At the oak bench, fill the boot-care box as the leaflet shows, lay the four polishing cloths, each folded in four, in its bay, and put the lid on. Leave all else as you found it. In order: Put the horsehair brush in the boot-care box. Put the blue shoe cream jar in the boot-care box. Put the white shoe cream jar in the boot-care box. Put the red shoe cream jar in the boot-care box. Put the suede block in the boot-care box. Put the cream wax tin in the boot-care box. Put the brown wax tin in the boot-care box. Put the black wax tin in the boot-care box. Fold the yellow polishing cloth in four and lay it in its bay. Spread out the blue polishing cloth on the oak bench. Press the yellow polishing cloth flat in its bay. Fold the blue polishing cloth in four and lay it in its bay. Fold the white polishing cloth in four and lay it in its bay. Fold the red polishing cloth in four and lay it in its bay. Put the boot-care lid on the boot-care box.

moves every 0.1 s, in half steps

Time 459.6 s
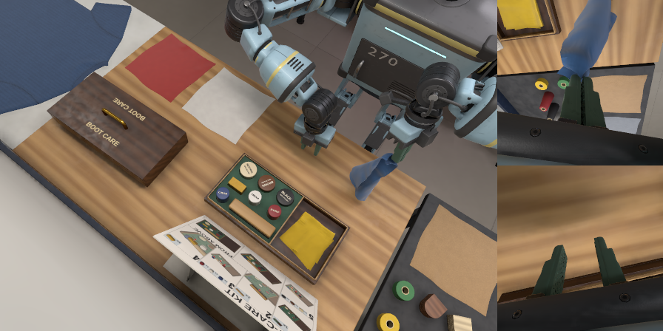C565 R563720362511599493581487444035e507647422 L604670332506596471588508547002e670621311

L497492492480514485500e477446523
L496492489480516485500e475452526
L496490489480516487500e476452529
L497490492478516486500e477450532
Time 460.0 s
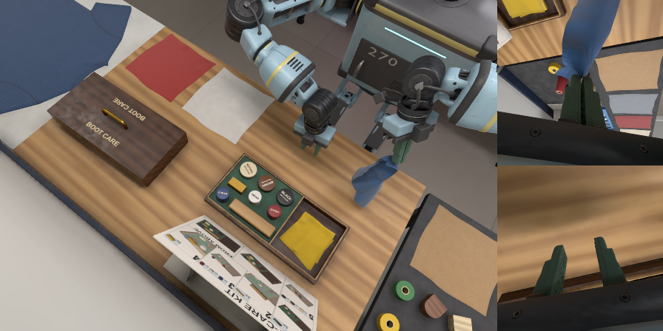C565 R563720362511599493581487444035e507647422 L603669330512590458593505537002e664610317

L497490492480516487500e477454533
L496492494485512489500e482466527
L498494495489508491500e484476521
Re501492498 L499498497
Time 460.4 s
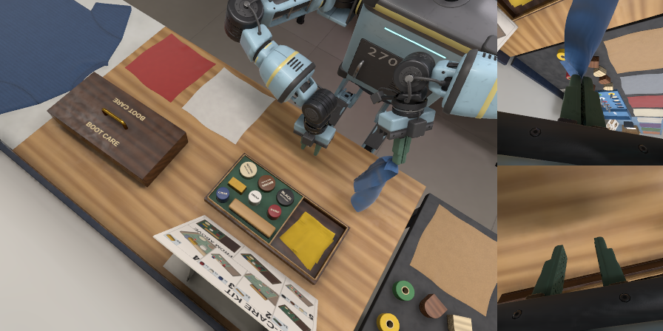C565 R563720362511599493581487444035e507647422 L603667328515582445596501527002e660602323

L499498497498502499500
hold
hold
L499500502
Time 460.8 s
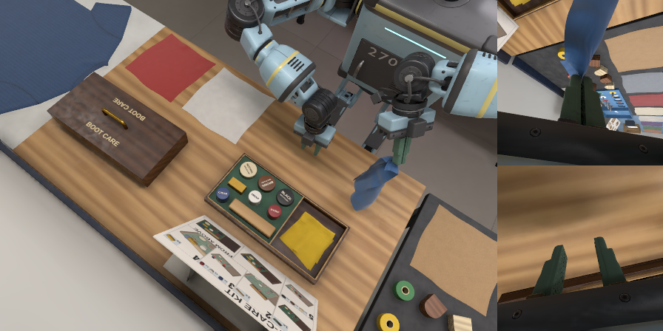C565 R563720362511599493581487444035e507646422 L603667328515582445596500527002e660602323

hold
hold
hold
hold
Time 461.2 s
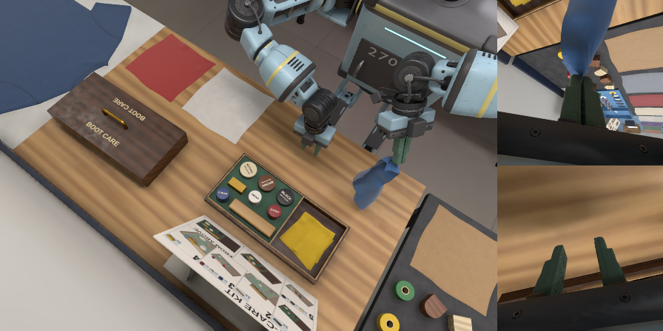C565 R563720362511599493581487444035e507646422 L603667328515582445596500527002e660602323

hold
hold
hold
hold
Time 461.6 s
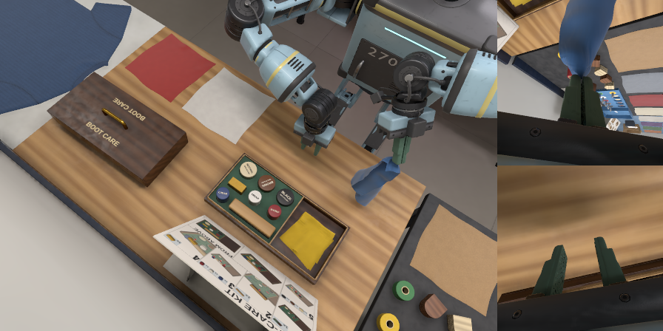C565 R563720362511599493581487444035e507646422 L602667328515582445596500527002e660602323

hold
hold
hold
hold
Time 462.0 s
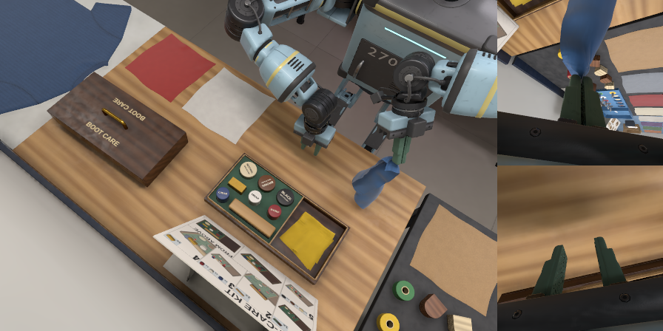C565 R563720362511599493581487444035e507646422 L602667328515582445596500527002e660602323

hold
hold
hold
hold
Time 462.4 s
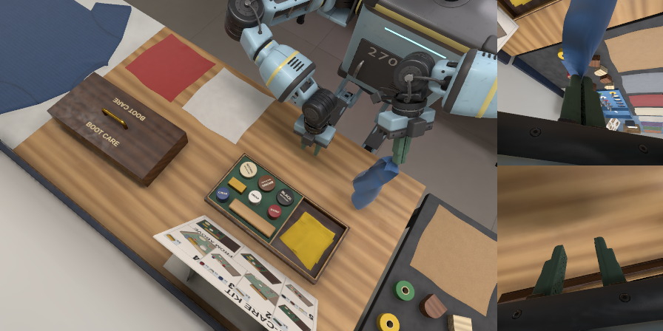C565 R563720362511599493581487444035e507646422 L603667328515582445596500527002e660602323

hold
hold
hold
hold
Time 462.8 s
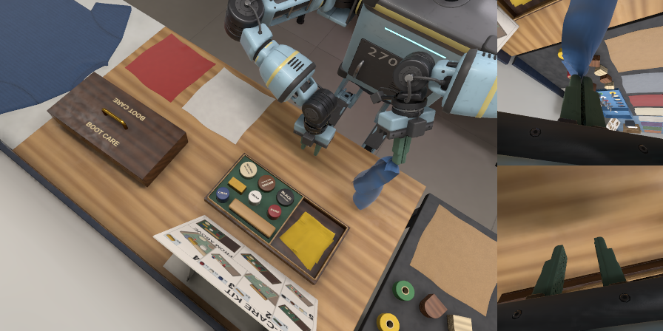C565 R563720362511599493581487444035e507646422 L603667328515582445596500527002e660602323

hold
hold
hold
hold
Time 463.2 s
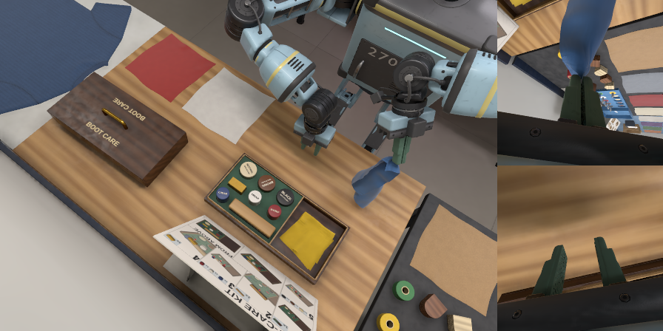C565 R563720362511599493581487444035e507646422 L603667328515582445596500527002e660602323

hold
hold
hold
hold
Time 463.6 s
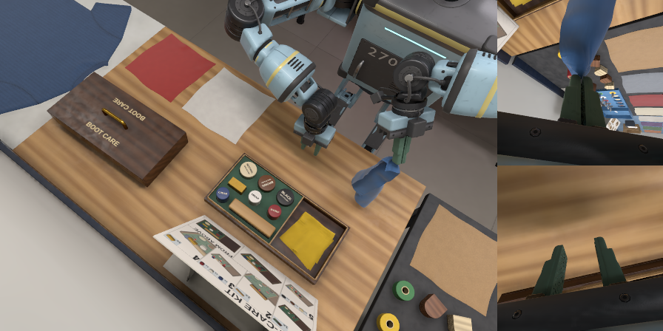C565 R563720362511599493581487444035e507646422 L603667328515582445596500527002e660602323

hold
hold
hold
hold
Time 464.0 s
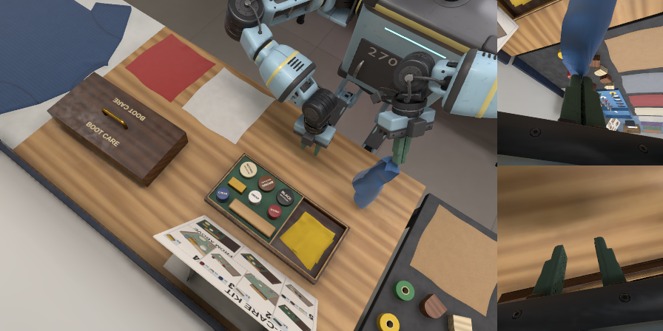C565 R563720362511599493581487444035e507646422 L603667328515582445596500527002e660602323

hold
hold
hold
hold
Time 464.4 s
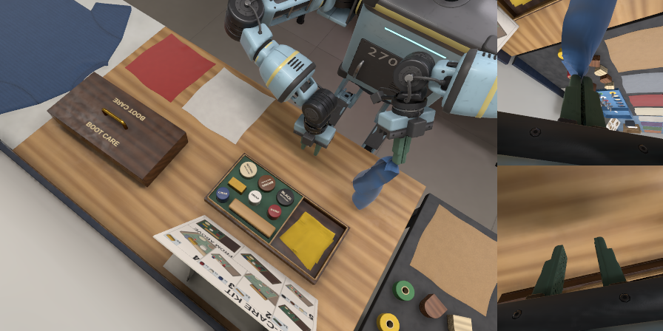C565 R563720362511599493581487444035e507646422 L603667328515582445596500527002e660602323

hold
R501498498499506497503 L501500498500504500500
R502498496499514493505 L501500498500508500500
R503496497500520489500 L501500498500510500500
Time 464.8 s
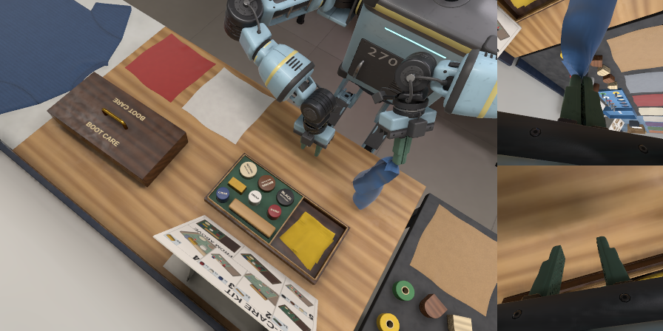C565 R564720362513599492578484440040e507647423 L603667328513582444597500524002e661602323

R503494497502526486500 L500500496500512500500
R502494495502528486500 L500500496500514500500
R505496493500526485503 L500500496500514500500
R504494495500526485500 L502500496500512500500
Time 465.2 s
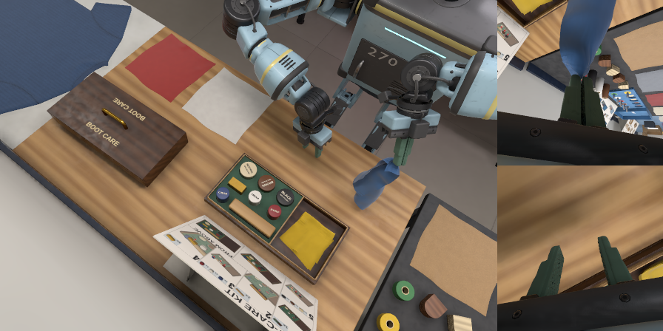C565 R565719361522597489562477425043e505649426 L603667327508582443599500514002e664602322

R502492495500526485500 L500500496500512500500
R503494493502526486500 L500500496500514500500
R505496493502526486504 L502500496500514500500
R506494492499528487500 L502500496500514500500
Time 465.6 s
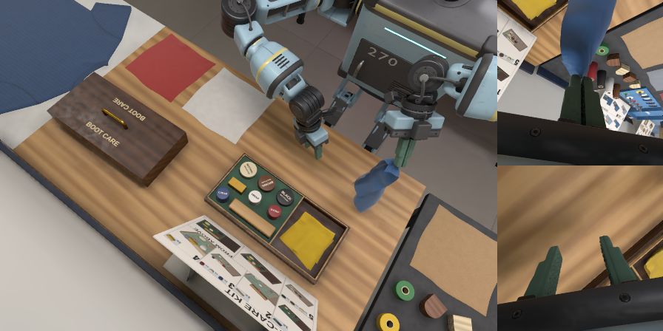C565 R565717359531594483541471413047e504651429 L603667326501582443600500503002e667603320

R506494492499528487500 L499500497500514500500
R506496492500526485500e495502511 L499500497500514500500
R506496492500526485503 L500500496500514500500e516498498
R507496490502526486500 L500500496500514500500
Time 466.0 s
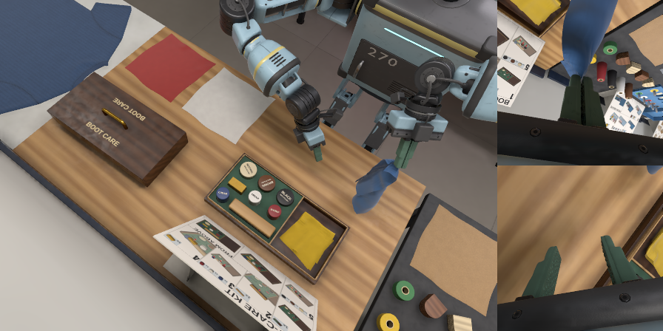C565 R567716357537590476519468407050e503652432 L603667325495582443600500492002e670603319

R509496489503524484500 L502500496500514500500
R510498491504522480500 L502502496500514500500
R511496490505520478500 L500500496500514500500
R511496490505520478500 L500500496500516500500
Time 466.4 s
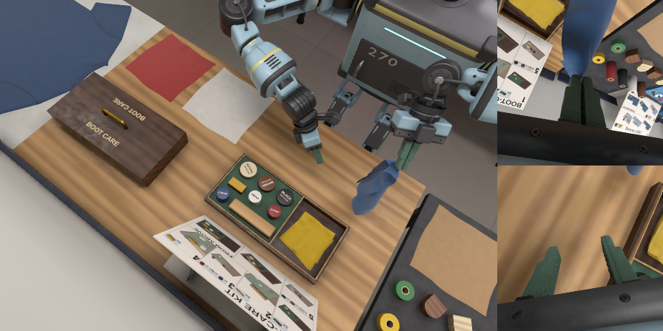C565 R569716355545585473500469405050e502655434 L603667325490582444598500482002e674604318

R512498488505520478503 L500500496500516500500
R512498488507520479500 L500500496500514500500
R513498486508520477500 L500500496500514500500
R515498487506520476500 L501500498500516500500
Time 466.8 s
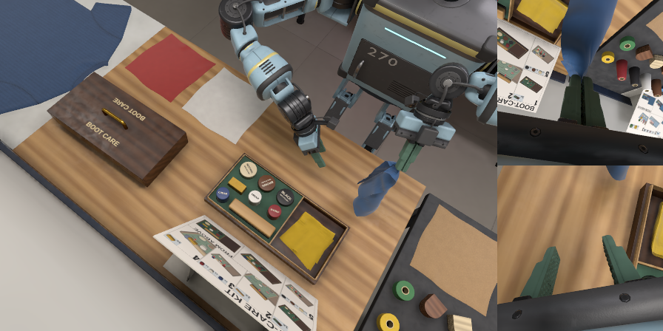C565 R571715352554578469481476405053e502659435 L603667324483582445596500471002e678606317

R515498487505520478500 L502500496500516500500
R515498485505520478500 L500498496499514502500
R515498485505520478500 L500500496499514502500
R515500485507520479500 L501500498500516500500
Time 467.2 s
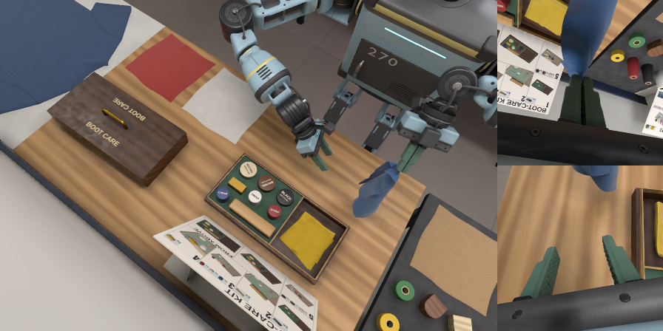C565 R575715349562569462461486409053e503663435 L603667323476582448591501459002e682607315

R514498484507520479503 L502500496500516500500
R514498484506520476500 L500500496500514500500
R513498486505518478500 L500500496500514500500
R509500489505516483500 L501500498500512500500
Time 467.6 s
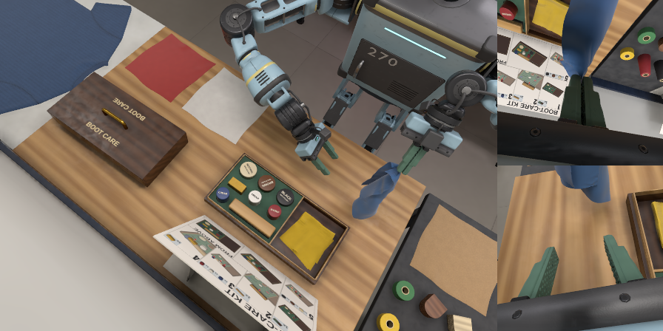C565 R578714345567560456447497415056e504667436 L603667322470582451586501449002e687609314

R508498491503512488500 L501500498500508500500
R506498496501506494500 L500500500500504500500
L500500500
hold
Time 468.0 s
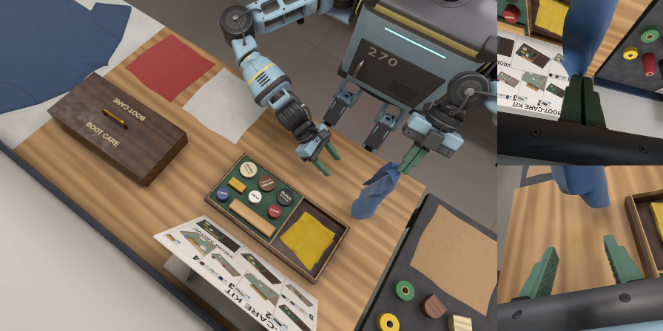C565 R578714344567558454443500418056e504668436 L603667322468582452584501446002e688610314

hold
hold
hold
hold
hold
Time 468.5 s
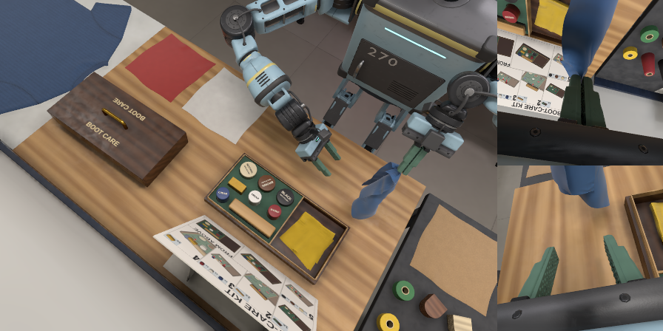C565 R578714345567558454443500418056e504668436 L603667322469582451585501447002e688610314

hold
hold
hold
hold
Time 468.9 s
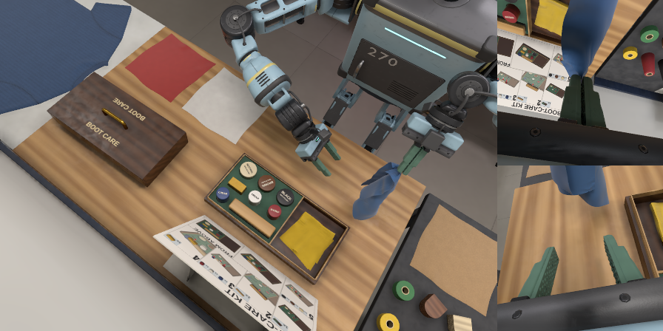C565 R578714345567558454443500418056e504668436 L603667322469582451585501447002e688610314

hold
hold
hold
R502500496501502498500 L500500500500494500500
R505498493501504498497 L500500500500486500500e482488505
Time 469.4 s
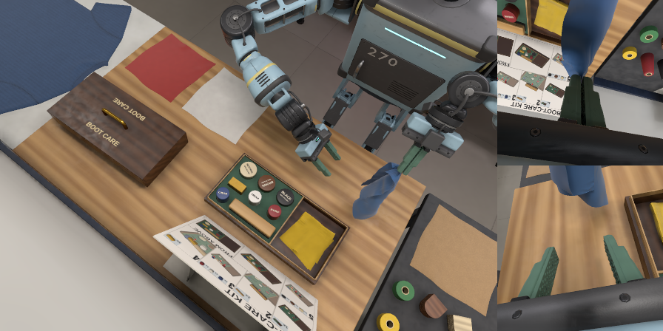C565 R578714344567558454443500418056e504668436 L603667322469582451585501447002e688610314

R508496492498506499500e500488491 L500500500500480500500
R510494491498506499500e500484489 L501500498500476500500
R510496491498506499500 L503500499501474498500
R509494489498508499496 L503498499500474500500
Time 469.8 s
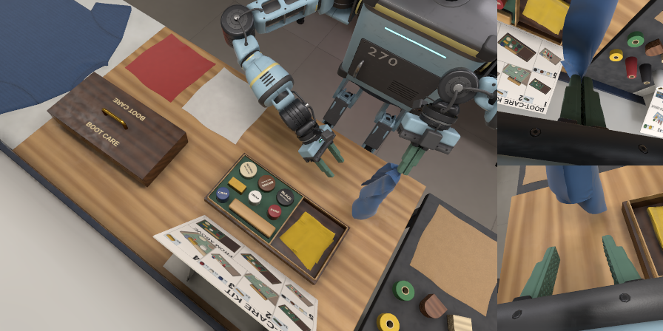C565 R581713342565557450439500421053e504666434 L603667322479582446593501464002e682607316

R510496491501508498500 L502502501500474500500
R510494491500508500500 L502500501500474500500
R510496491498508499500 L502500501500474500500
R511494490499508497497 L502500501500474500500
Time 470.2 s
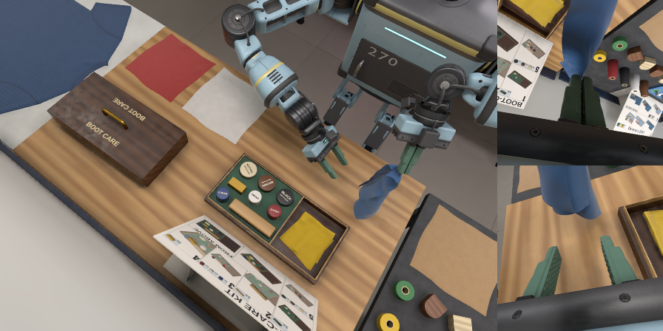C565 R583712340562556445434500425049e505664431 L604667322490582443599501483002e676605317

R510496491499508497500 L500500500500474500500
R508494491498506499500e503492488 L502500501500472500500e474488510
R510496491500506500500 L502500501500474500500
R511494490498508499497 L502498501500474500500
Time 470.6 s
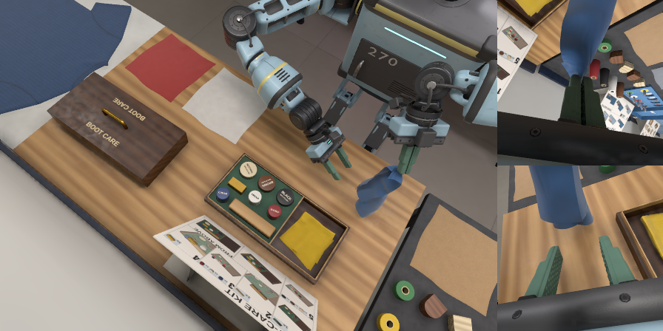C565 R585711338560555442431500428046e505663429 L604667322500582442600501501002e670604319

R510496491498508499500 L502500501501474498500
R508494491498508499500 L502500501500474500500
R508494491499508497500e505512493 L502500501500474500500
R509494489498506499497e505510493 L501500503500474500500
